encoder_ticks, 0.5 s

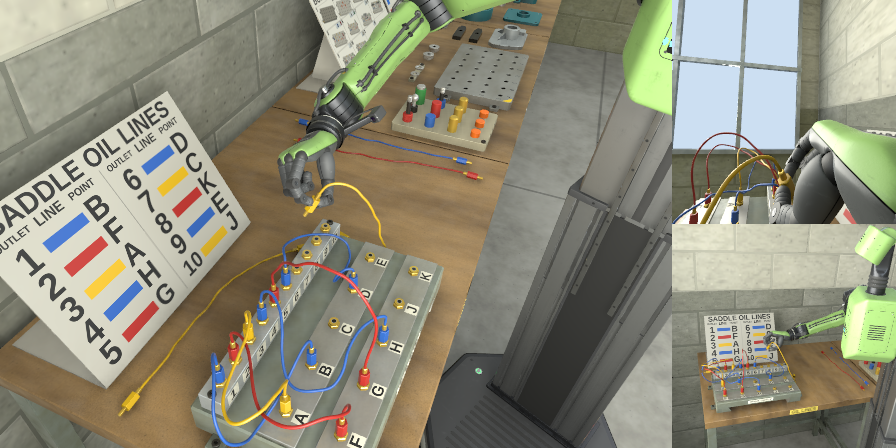R joints -28 61 100 21 86, 449 -325 208, 47 61 -64, 84 -7 54, 2, tips 18 35 106, 19 58 107, 7 45 63, -10 43 56. Torso joints 868. Base. Camera 855 127 706, -54 -53 -65, -72 70 3
1731,2741,3188,2282,3022,2,18,35,106,19,58,107,7,45,63,-10,43,56,868,0,0,2048

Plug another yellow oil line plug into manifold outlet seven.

1777,2578,3260,1914,3137,0,20,53,95,22,41,96,7,45,63,-10,43,56,868,0,0,2048
